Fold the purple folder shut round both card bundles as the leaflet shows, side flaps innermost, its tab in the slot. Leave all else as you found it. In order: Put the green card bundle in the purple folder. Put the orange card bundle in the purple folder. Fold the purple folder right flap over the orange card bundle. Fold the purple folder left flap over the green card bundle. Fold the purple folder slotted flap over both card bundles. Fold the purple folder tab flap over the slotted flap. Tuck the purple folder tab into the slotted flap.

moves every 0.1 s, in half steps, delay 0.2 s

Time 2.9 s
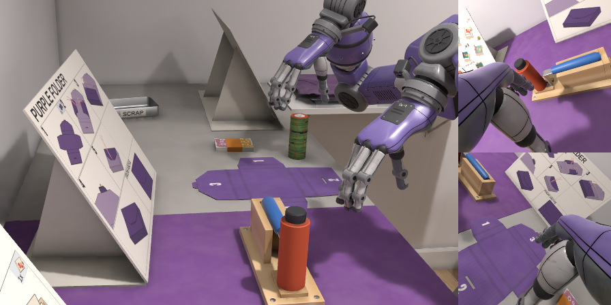C521 R541585544500600500414500449096t515488623i521606624m504606625r487607622e584591601 L553591444500600500586500551096t515512623i521394624m504394625r487393622e613551392

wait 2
R499500497
R496500494498498499500
R491500490496498499500e489502494
R488500485496498499500e484504492
R485500482494498498500e481504489
R483498477494496498500e477502488
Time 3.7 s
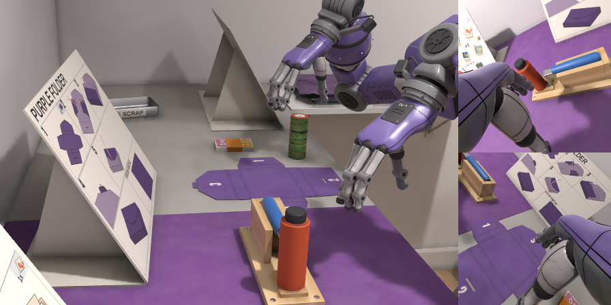C521 R540585543501600499414500448096t515488623i521606624m504606625r487607622e583591601 L553591444500600500586500551096t515512623i521394624m504394625r487393622e613551392

R480498474492496497500e475502487
R477498470492496497500e475500487
R475498468492496497500e472498484
R474496465494496498500e468496482
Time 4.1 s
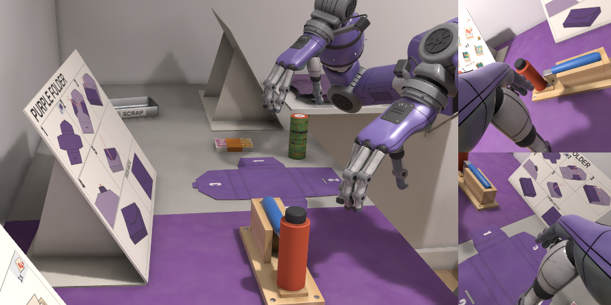C521 R536585538502600495416499446096t515488623i521606624m504606625r487607622e578591599 L553591444500600500586500551096t515512623i521394624m504394625r487393622e613551392

R470496464494496498500e465494479
R469496461494496498500e467492480
R469496461e467488480
R469494461496500499500e467486480
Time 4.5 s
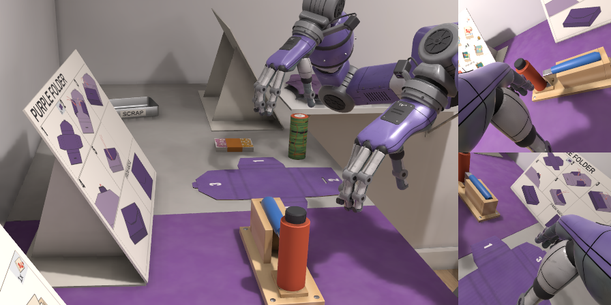C521 R531584531505599491417499444096t515488623i521606624m504606625r487607622e571590595 L553591444500600500586500551096t515512623i521394624m504394625r487393622e613551392

R467494463e469482480
R464494464498500499500e471478481
R465496468500502500500e473476482
R463496472502504501500e474474484
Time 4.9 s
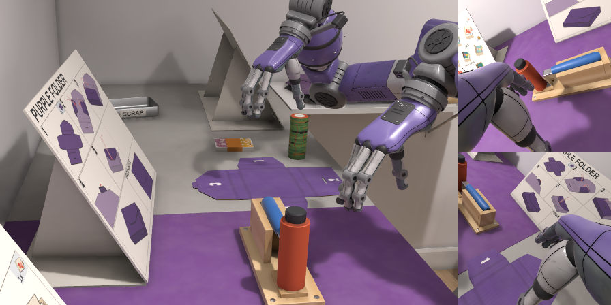C521 R524583522507599489418499443096t515488623i521606624m504606625r487607622e565586591 L553591444500600500586500551096t515512623i521394624m504394625r487393622e613551392

R461496478504506501500e476472485
R460496482504508501500e481470489
R460498488504508501500e484468490
R462500495504510501500e489468494
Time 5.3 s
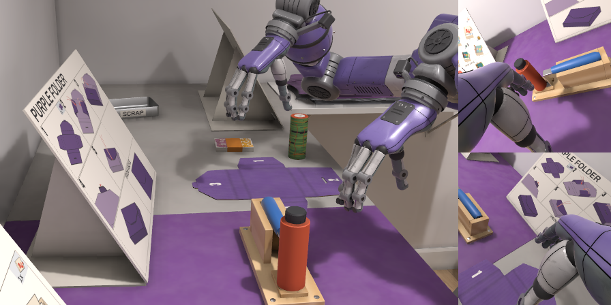C521 R517582517507599490417500445096t515488623i521606624m504606625r487607622e559581588 L553591444500600500586500551096t515512623i521394624m504394625r487393622e613551392

R460498501503512503500e496468501
R459498507505514504500e499466504
R462500512505514504500e501470504
R462500516505514504500e499476502
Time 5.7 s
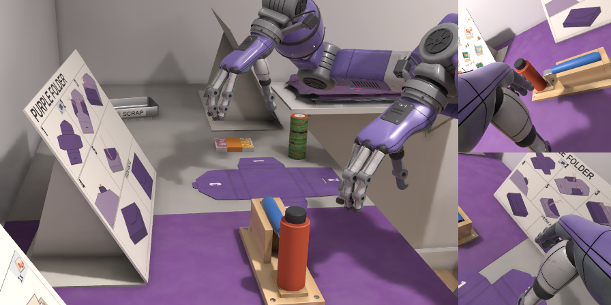C521 R508582515506600493413502451096t515488623i521606624m504606625r487607622e556574586 L553591444500600500586500551096t515512623i521394624m504394625r487393622e613551392

R465500520503514503500e501476503
R466500524503514503500e504476506
R468502525503514503500e504480506
R472502526504514501500e504484506
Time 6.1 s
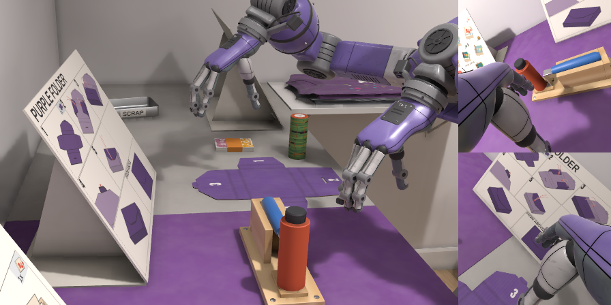C521 R500582519503600496408501460096t515488623i521606624m504606625r487607622e556569586 L553591444500600500586500551096t515512623i521394624m504394625r487393622e613551392

R474502527504512501500e506486508
R477502524503510503500e504488506
R482502521503510503500e504492506
R485502518501508503500e502492505
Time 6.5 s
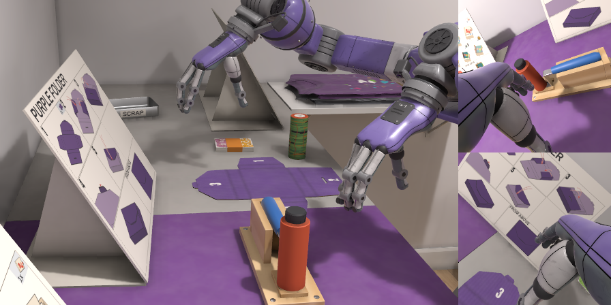C521 R494582524502600498405501469096t515488623i521606624m504606625r487607622e557565588 L553591444500600500586500551096t515512623i521394624m504394625r487393622e613551392

R488502515502506501500e503494503
R492500512500504500500e501496503
R495500507500502500500
hold
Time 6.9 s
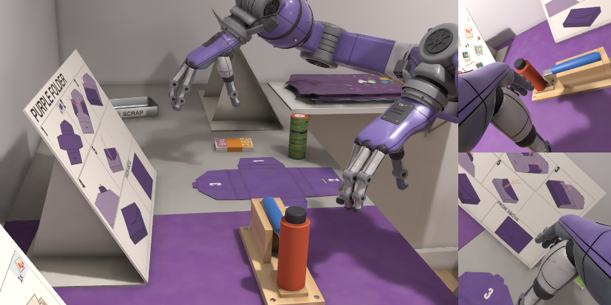C521 R490582528500600500403500475096t515488623i521606624m504606625r487607622e558563588 L553591444500600500586500551096t515512623i521394624m504394625r487393622e613551392

hold
hold
B499499501
B497494505
R500500500 B494487511
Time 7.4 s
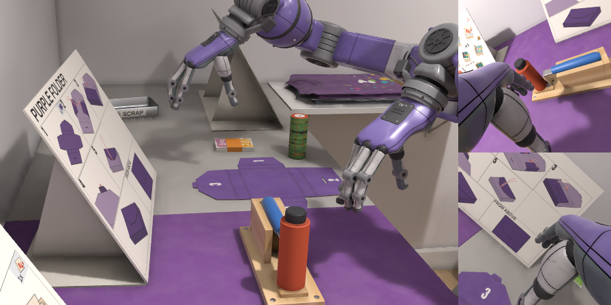C521 R490582529500600500403500476096t515488623i521606624m504606625r487607622e558563588 L553591444500600500586500551096t515512623i521394624m504394625r487393622e613551392

B491479518
B488472524
B486468527
B485466528
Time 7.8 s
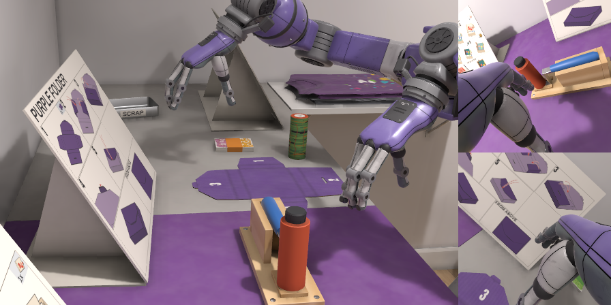C521 R488582529500600500404500472096t515488623i521606624m504606625r487607622e555563591 L554591447500600500584500554096t515512623i521394624m504394625r487393622e616551396

B486467528
B487469526
B489474522
B491480517
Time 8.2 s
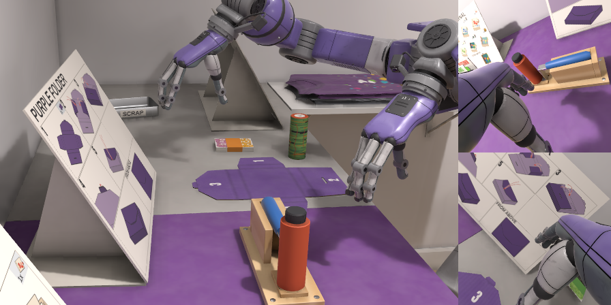C521 R484582531500600500406500465096t515488623i521606624m504606625r487607622e546563597 L557591454500600500579500561096t515512623i521394624m504394625r487393622e622551408

B495488511
hold
hold
hold
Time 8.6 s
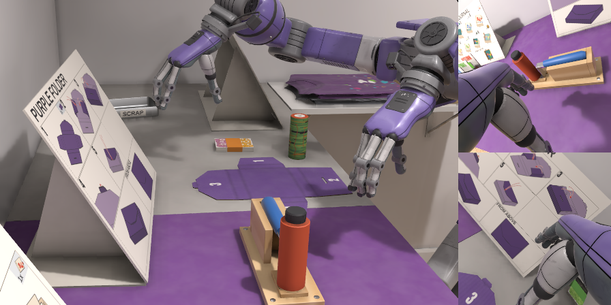C521 R482582531500600500408500461096t515488623i521606624m504606625r487607622e540563600 L558591458500600500576500564096t515512623i521394624m504394625r487393622e626551416

hold
hold
hold
hold
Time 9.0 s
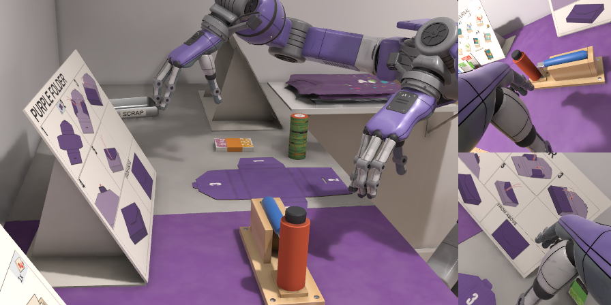C521 R482582531500600500408500461096t515488623i521606624m504606625r487607622e540563600 L558591457500600500577500564096t515512623i521394624m504394625r487393622e626551416

R478512532500508500500
R455524567500516500500
R444530586500520500500
R445530584500520500500
R446530581500522500500
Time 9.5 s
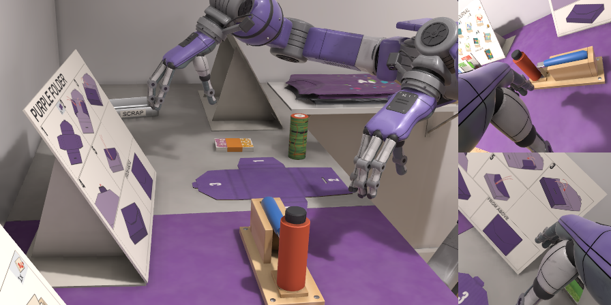C521 R478585537500600500406500466096t515488623i521606624m504606625r487607622e542564603 L558591457500600500577500564096t515512623i521394624m504394625r487393622e626551416

R443530582501522503500
R440530580501520503500
R437532575499518502500
R432534571499520502500
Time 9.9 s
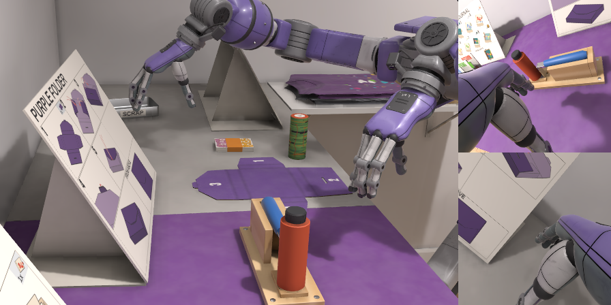C521 R466591554500600500402500480096t515488623i521606624m504606625r487607622e545564606 L558591457500600500577500564096t515512623i521394624m504394625r487393622e626551416

R430536566501518503500
R427536561501516503500
R426536559501516503500e470502460
R425536556501518504500
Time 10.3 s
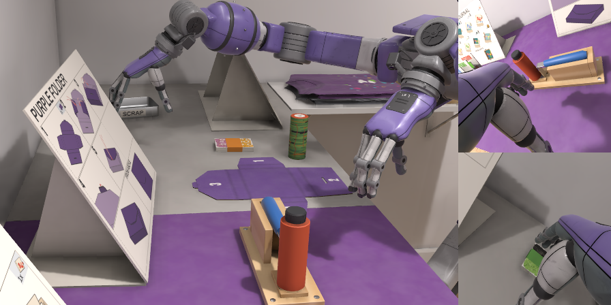C521 R452598570500600500400500494096t515488623i521606624m504606625r487607622e543566604 L558591457500600500577500564096t515512623i521394624m504394625r487393622e626551416

R426532554501516504500
R454524535501510503500
R484508509
hold
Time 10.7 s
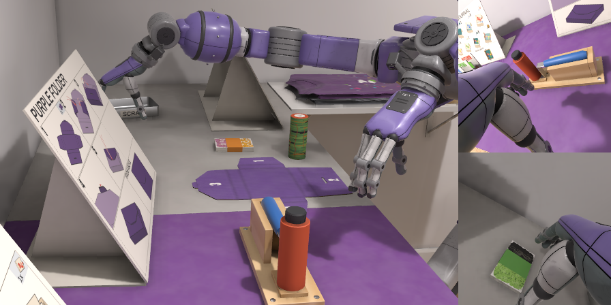C521 R437606582499600499400499506096t515488623i521606624m504606625r487607622e535567592 L558591457500600500577500564096t515512623i521394624m504394625r487393622e626551416

hold
R486522480
R475544462
R477564462502502501500
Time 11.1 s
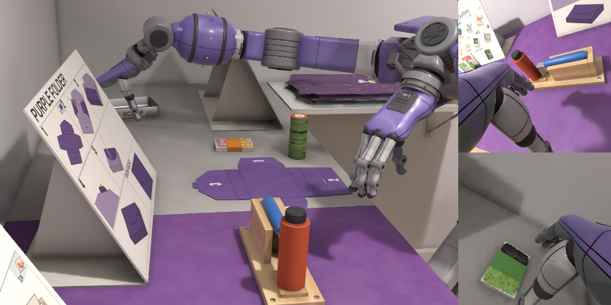C521 R435607584498600500400498507096t515488623i521606624m504606625r487607622e534567590 L558591457500600500577500564096t515512623i521394624m504394625r487393622e626551416

R488566481
R496550494
R498528499
hold
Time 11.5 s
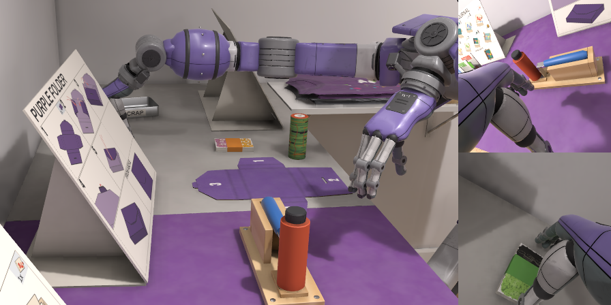C521 R431618577498600501400498508096t515488623i521606624m504606625r487607622e531571582 L558591457500600500577500564096t515512623i521394624m504394625r487393622e626551416

R501504498
hold
hold
R500502500
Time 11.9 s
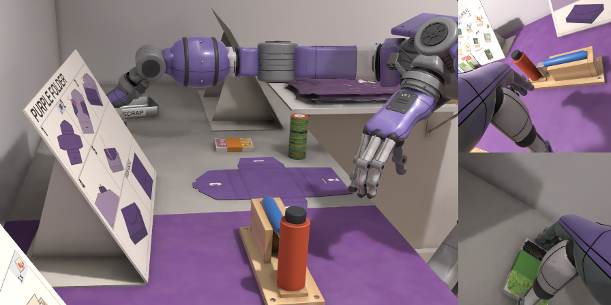C521 R431622577498600501400498508096t515488623i521606624m504606625r487607622e531572582 L558591457500600500577500564096t515512623i521394624m504394625r487393622e626551416

R500504500
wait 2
Rt500505501i500495501m500495500r500495500
hold
Ri500494500m500494500r500495500
Rt500509501i500495500m500494500r500495500
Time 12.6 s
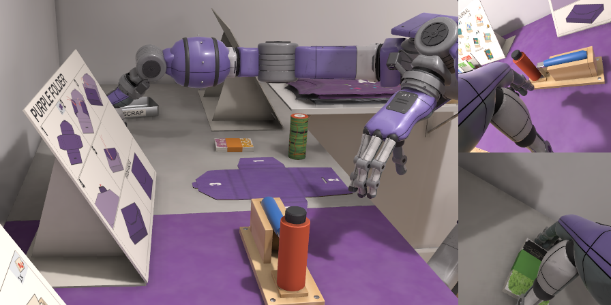C521 R431622577498600501400497508096t515489623i521602625m504605625r488603622e531572582 L558591457500600500577500564096t515512623i521394624m504394625r487393622e626551416

Ri500495500m500494500r500495500
Rt500508501i500494500m500494501r500495500
Rt500508501i500494500m500494501r500495500
Rt500503501i500500501m500494501r500495500
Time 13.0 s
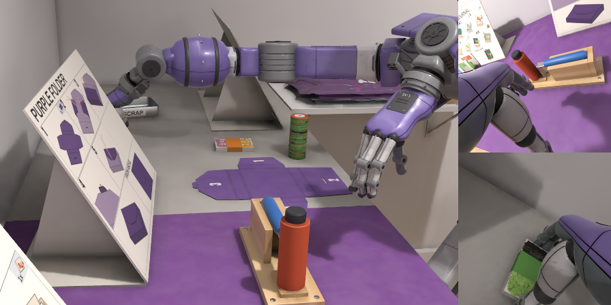C521 R431622577498600501400498508089t515493624i521596625m504598625r488597622e531572582 L558591457500600500577500564096t515512623i521394624m504394625r487393622e626551416

Ri500500501m500495500r500501500
Rm500495500r500501500
Ri500501500m500501500r500499500
Rt500508501i500498500m500499500r500499500
